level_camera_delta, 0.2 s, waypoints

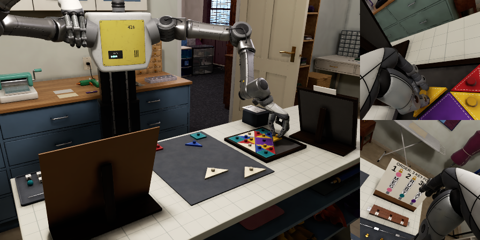R -337 105 1021, 0 100 0, 39 0 -92, 104, tips 9 -10 133, 25 112 135, 7 113 135, -11 113 131. L 451 542 1258, 0 100 0, -93 0 38, 6, tips 17 -39 135, 26 -62 136, 7 -61 135, -11 -46 61. Base. Camera 1423, 0 35 94, 100 0 0

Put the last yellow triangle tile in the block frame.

R500500500 L512504502500500499494t501490497i499506498m500503499r500500500
